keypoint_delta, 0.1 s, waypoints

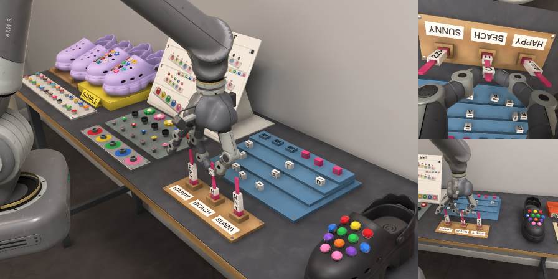R -32 569 992, -4 100 3, -66 -4 75, 15, tips 0 -20 176, 30 112 167, 0 18 178, -30 110 167. Base. Camera 666, -3 45 89, 100 7 0

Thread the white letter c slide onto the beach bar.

R500516499492500511510501491t500502500i500500500m500496499 B501500500
